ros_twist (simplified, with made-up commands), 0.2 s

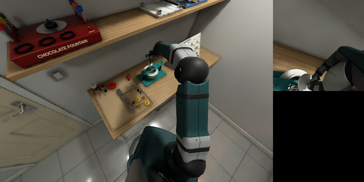R 659 371 224, 0 -1 -100, 85 52 0, 0, tips 17 36 124, 18 55 125, 6 45 63. Base. Head 26 58. Camera 2 203 782, 48 23 -85, 43 -90 0

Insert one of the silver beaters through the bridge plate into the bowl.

twist: {linear: {x: 0.000, y: -0.005, z: -0.092}, angular: {x: 0.00, y: 0.00, z: 0.00}}
gripper: {position: 0.001}
thumb: {thumb_x: 0.000, thumb_y: 0.000, thumb_z: 0.000}
index: {index_x: 0.000, index_y: 0.000, index_z: 0.000}
middle: {middle_x: 0.000, middle_y: 0.000, middle_z: 0.000}
cmd_vel: {linear: {x: 0.000, y: 0.000}, angular: {z: 0.00}}
head: {pan: 0.00, tilt: 0.00}
